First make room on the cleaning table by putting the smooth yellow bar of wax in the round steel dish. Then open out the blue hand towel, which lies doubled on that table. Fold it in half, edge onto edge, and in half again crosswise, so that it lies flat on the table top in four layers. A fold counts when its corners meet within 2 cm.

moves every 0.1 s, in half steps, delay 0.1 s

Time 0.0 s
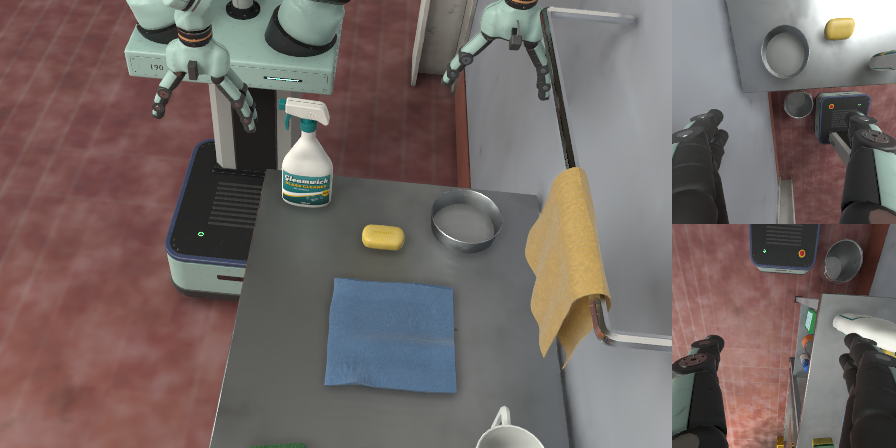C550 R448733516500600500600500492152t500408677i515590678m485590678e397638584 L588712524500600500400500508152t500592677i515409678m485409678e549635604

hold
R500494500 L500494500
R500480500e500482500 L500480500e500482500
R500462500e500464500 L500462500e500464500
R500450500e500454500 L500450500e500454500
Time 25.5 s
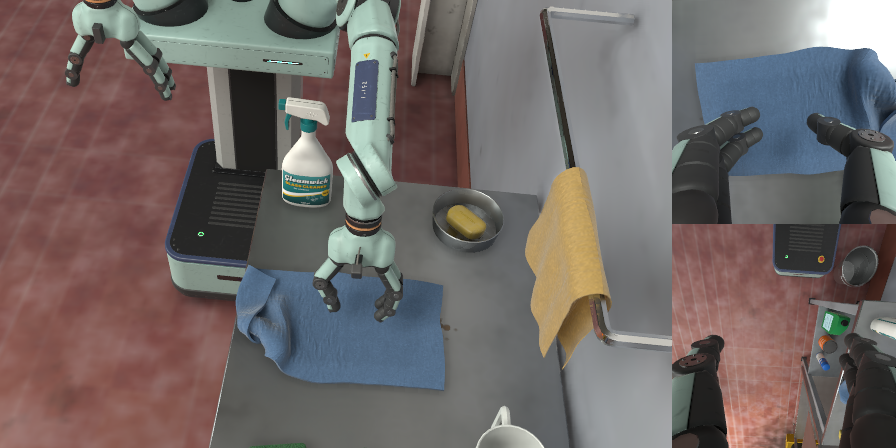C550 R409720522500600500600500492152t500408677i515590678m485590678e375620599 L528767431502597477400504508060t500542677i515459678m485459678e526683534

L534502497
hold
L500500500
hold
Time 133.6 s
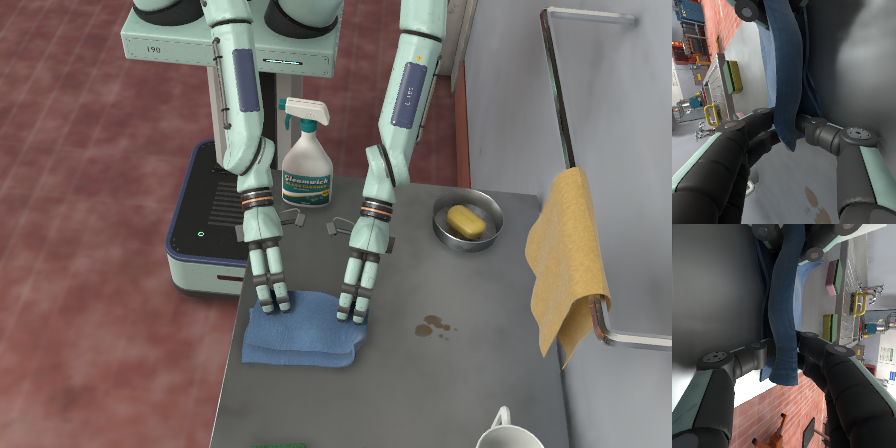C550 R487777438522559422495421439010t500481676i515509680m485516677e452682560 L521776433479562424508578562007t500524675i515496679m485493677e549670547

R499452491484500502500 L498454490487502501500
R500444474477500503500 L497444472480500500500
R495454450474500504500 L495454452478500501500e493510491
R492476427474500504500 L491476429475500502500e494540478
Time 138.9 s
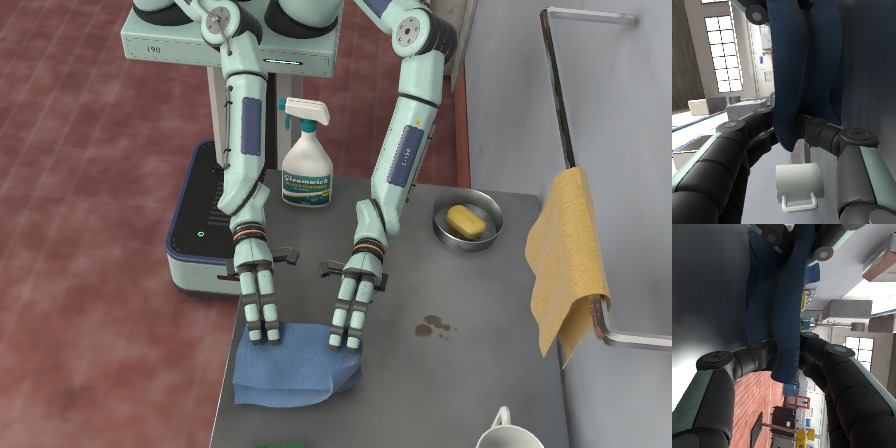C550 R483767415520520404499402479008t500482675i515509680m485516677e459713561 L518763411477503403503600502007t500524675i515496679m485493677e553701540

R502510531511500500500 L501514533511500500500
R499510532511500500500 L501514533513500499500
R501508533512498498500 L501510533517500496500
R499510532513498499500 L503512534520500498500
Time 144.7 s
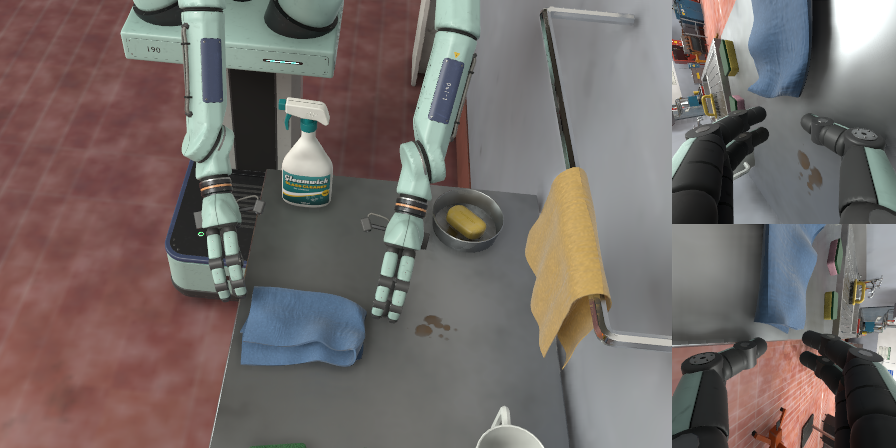C550 R467775444522558422496421439045t500466676i515533678m485533678e443671559 L537776436479562425508578562043t500534677i515468678m485468678e565675555

R486502483507486490500e414496457 L504500491501512507500
R479500478506482487500e392498452 L511500490502512510500
R484498482506480487500e387506454 L509494489500514511500
R482496481504482486500e377514456 L512492492500514511500
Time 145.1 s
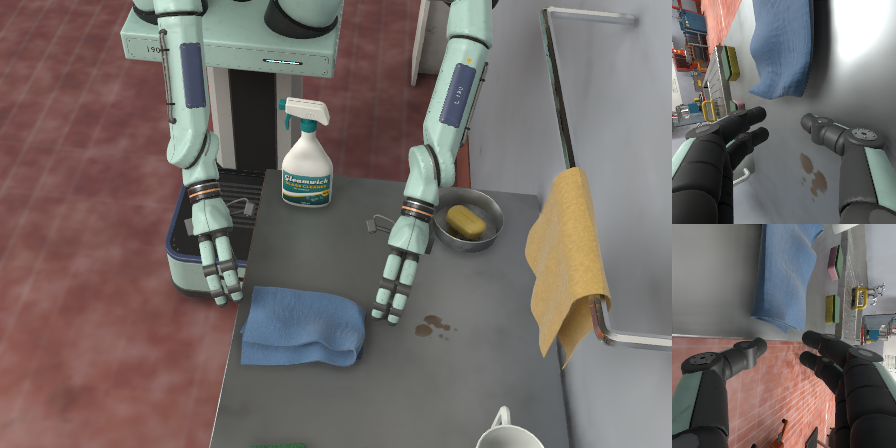C550 R465776441533559427497423436045t500466676i515533678m485533678e425671551 L538775434471562427508577563043t500534677i515468678m485468678e577689560

R482498481506482487500e371524460 L513494490500512511500e538576518
R484498482505484489500e382530467 L508496491501510509500e519558511
R488498486503488493500 L505498493501508507500e509542504
R492498492502490494500 L503498497499506506500e506534501
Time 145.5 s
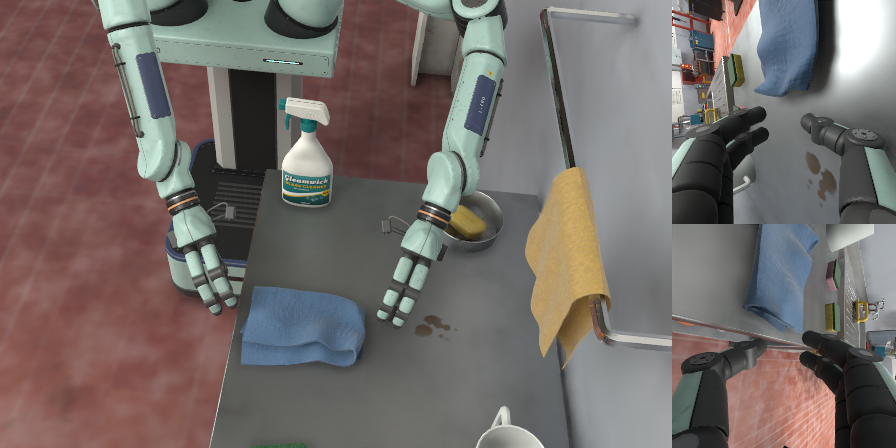C550 R462776438544559432498425434045t500466676i515533678m485533678e407674545 L540774432462560430509578562043t500534677i515468678m485468678e582700563

R495500496502492494500 L503498497499506506500
R496508498503492493500 L503500497500506504500
R498506499503492493500 L502498496500506504500
R490496489500494496500 L502498494
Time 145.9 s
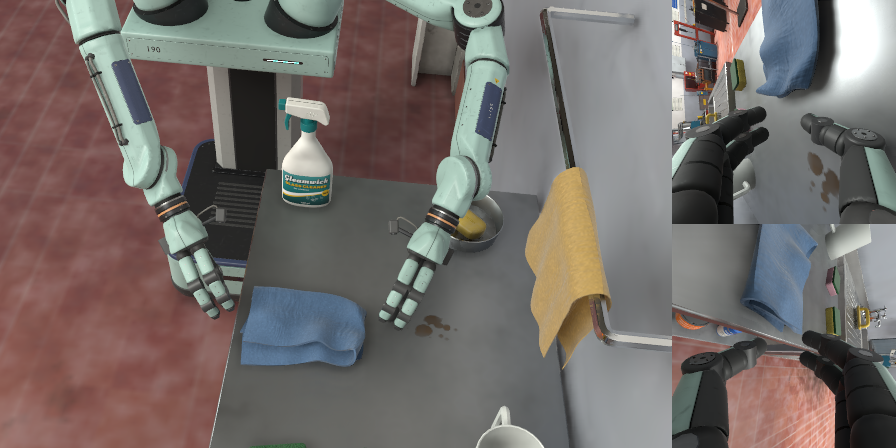C550 R462777437551558437499427432045t500466676i515533678m485533678e390682542 L541774432456559432508578562043t500534677i515468678m485468678e583707563

R485490480498496495500e460528496 L503500497500504504500
R488496486498496495500e509502499 L502498496500506504500
R494500493501492494500e542484503 L505498498500506504500
R494498493503488493500e548490501 L505498493500506504500
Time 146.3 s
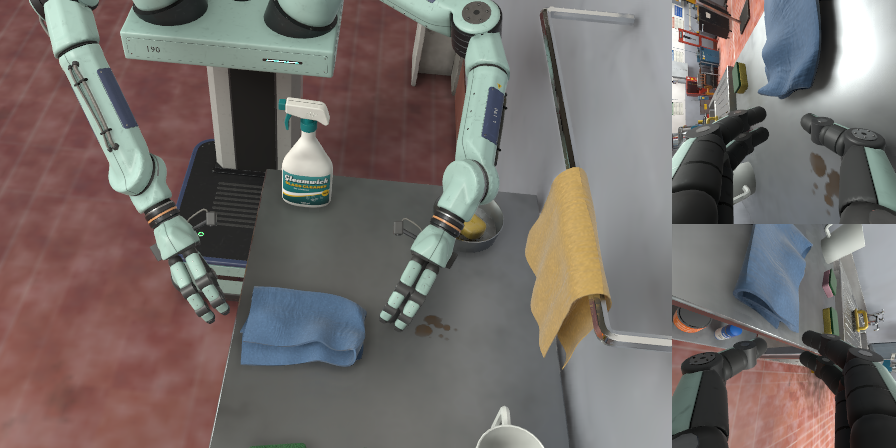C550 R459775434555556438499426433045t500466676i515533678m485533678e389684541 L541774431452558434508578562043t500534677i515468678m485468678e582711562

R487498486506484492500 L508496491501510509500
R482500481507482490500 L507496488502514512500
R480502476506482487500 L509498489502514512500
R483502480506482487500 L509496489500512511500
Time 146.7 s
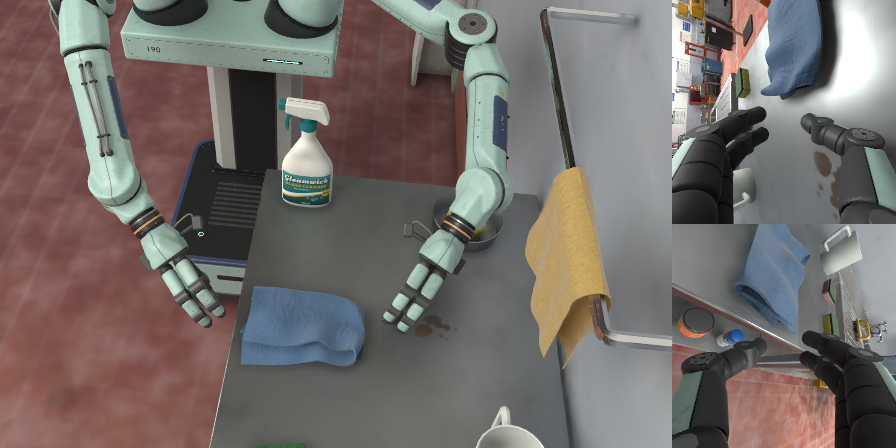C550 R457775431565554447502429430045t500466676i515533678m485533678e394690540 L543773429443555439508578562043t500534677i515468678m485468678e578717558

R483500480506482487500 L507494490501512509500
R487500484505486489500 L506496492501510507500
R492502492502492494500 L502498494500506504500
hold
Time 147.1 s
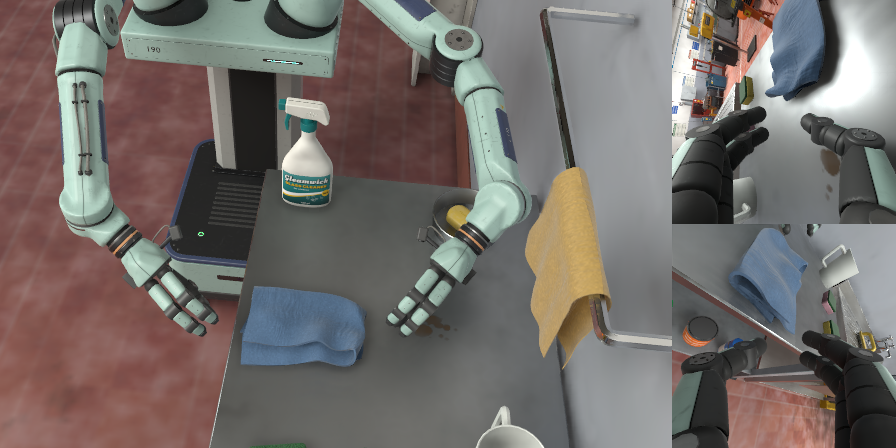C550 R454775428575551457505431428045t500466676i515533678m485533678e393704538 L544772427435552444508578562043t500534677i515468678m485468678e571721552

hold
L499500502
hold
R500498500501500498500i500499500
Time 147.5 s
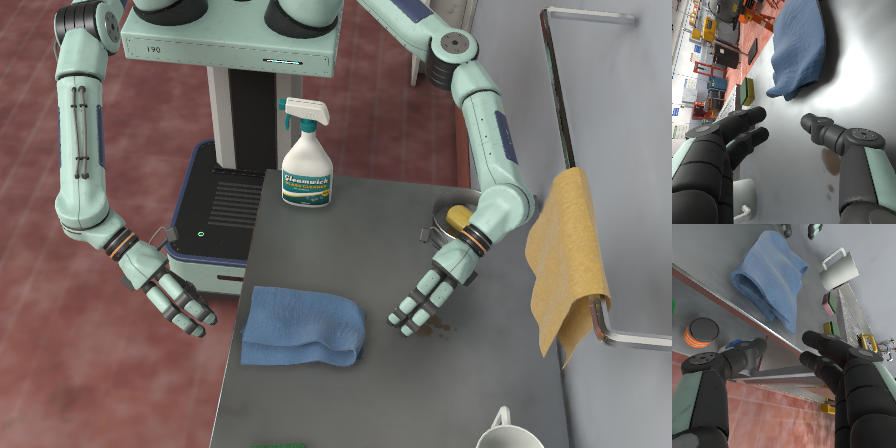C550 R454775428575550457505431428045t500466676i515533678m485533678e393704538 L544772427435551444508578562043t500534677i515468678m485468678e571721552

R507492499504508495500t500502500m500499500
R515488496508516491500t500500501m500500501
R525480493513524486500t500502500i500498500m500498500
R527480492518528484500t500500501i500499500m500499500
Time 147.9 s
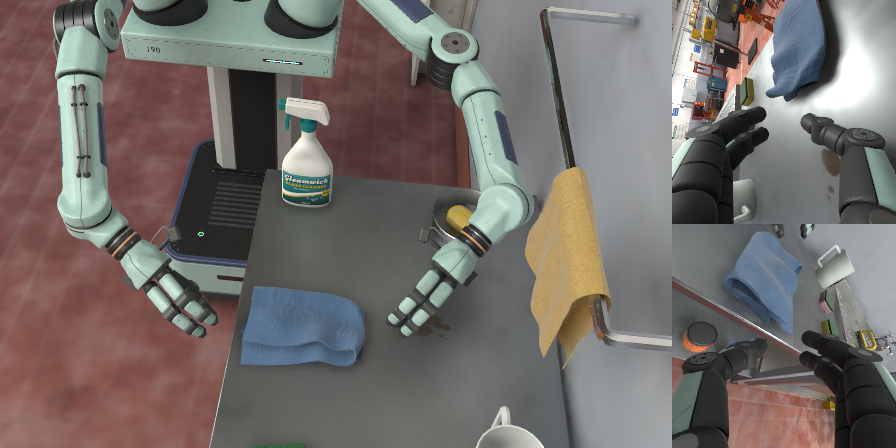C550 R456773427574549454496434425043t500467677i515532678m485533678e394700538 L544772427435551444508578562043t500534677i515468678m485468678e571721552

R527476492519530482500t500501500
R529480493519530482500
R530482491516530483500t500500499
R530488491518530484500
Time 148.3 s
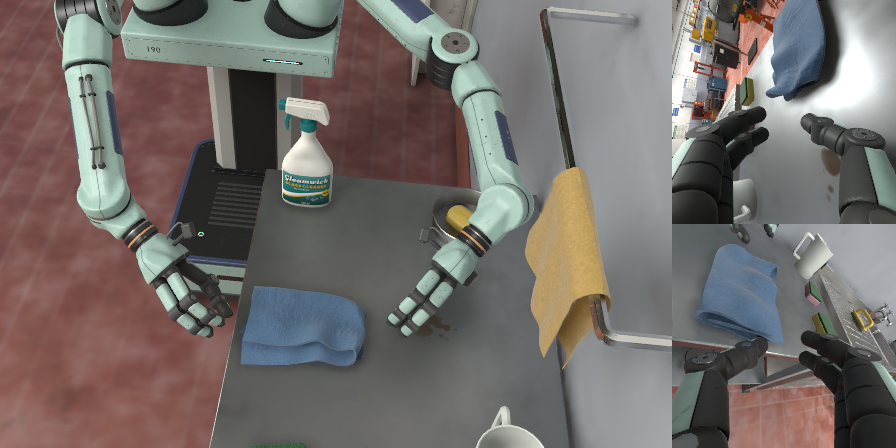C550 R462769425569546444472446420042t500467677i515531678m485532678e397693539 L544772427435551444508578562043t500534677i515468678m485468678e571721552

R532492492518530484500t500499500
R533496490516530483500
R533504490516530483500
R534508491519530482500
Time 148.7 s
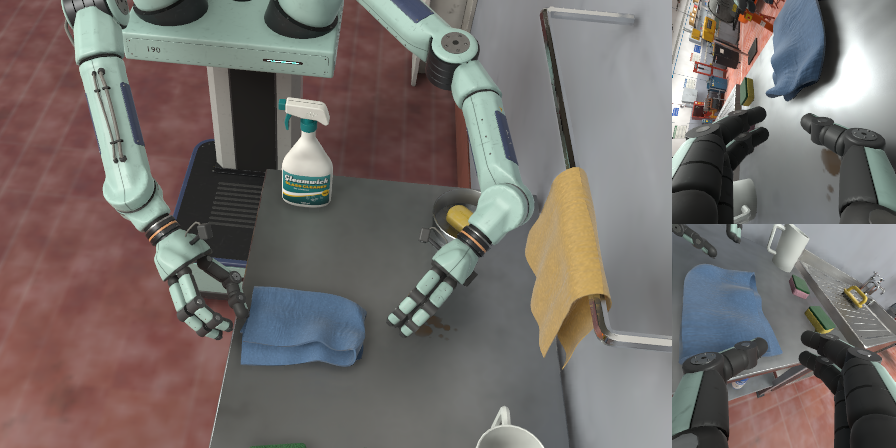C550 R468768423562545436449461423043t500467677i515531678m485532678e401692540 L544772427435551444508578562043t500534677i515468678m485468678e571721552

R537510490519530482500
R536512487516530483500
R536516487516530483500
R535516489516528483500
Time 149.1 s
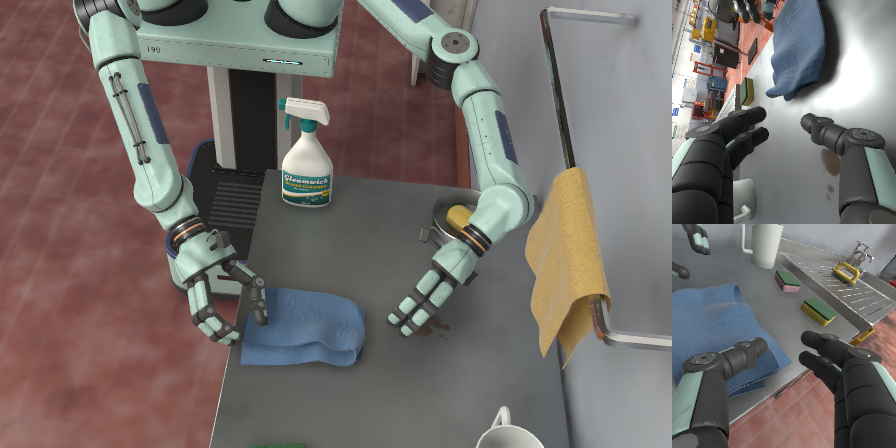C550 R476770420553547429430478432043t500466677i515531678m485532678e407695540 L544772427435551444508578562043t500534677i515468678m485468678e571721552

R533520490515526485500
R525524491512522488500
R516528494508514492500
R506526496
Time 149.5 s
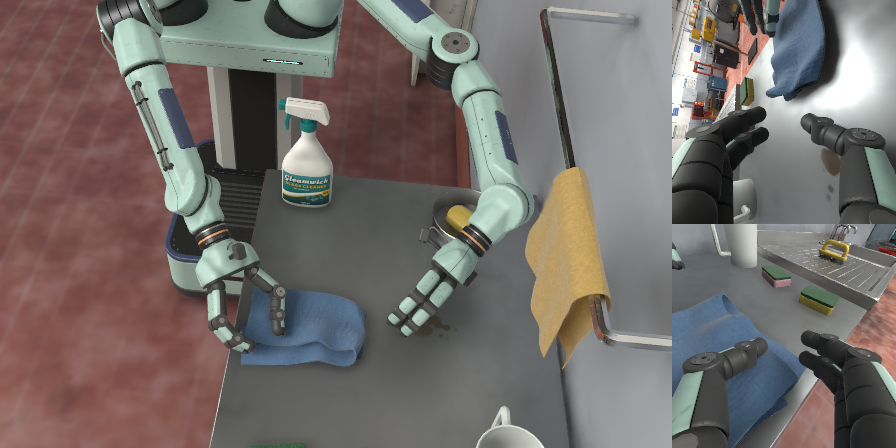C550 R482775419546549426418493444043t500466677i515531678m485532678e416700541 L544772427435551444508578562043t500534677i515468678m485468678e571721552

R499518497
hold
R500502500
Rt500501500
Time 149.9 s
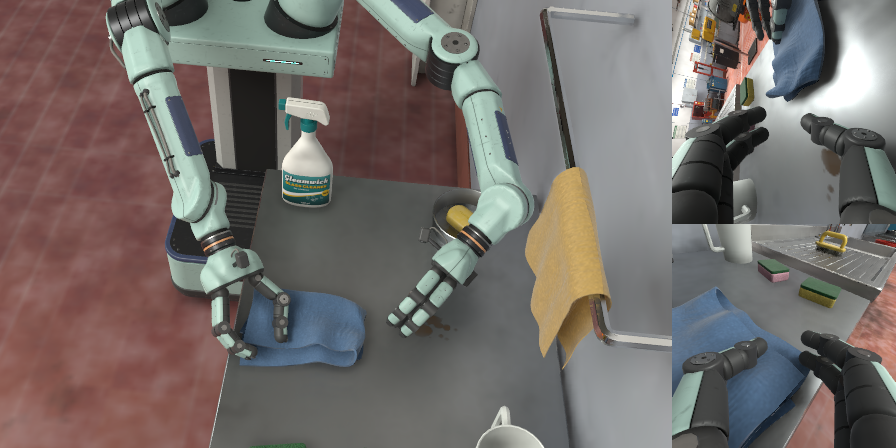C550 R482778418546549426417494445043t500466677i515531678m485532678e417702541 L544772427435551444508578562043t500534677i515468678m485468678e571721552

R500500500
hold
R501504503t500497500i500503500m500503500
R506508507503496499500t500493500i500506500m500506500
R508504508504492500500t500492500
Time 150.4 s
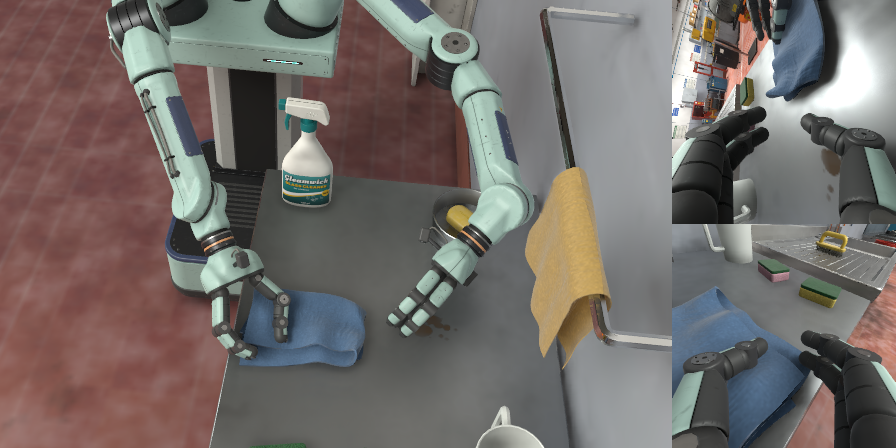C550 R482779419546549426417494444044t500466677i515532678m485533678e416703540 L544772427435551444508578562043t500534677i515468678m485468678e571721552

R498492499503494499500t500493500i500504500
R500490500501494498500t500494500m500503500
R505494504502494496500
R500496504502492496500e452546495
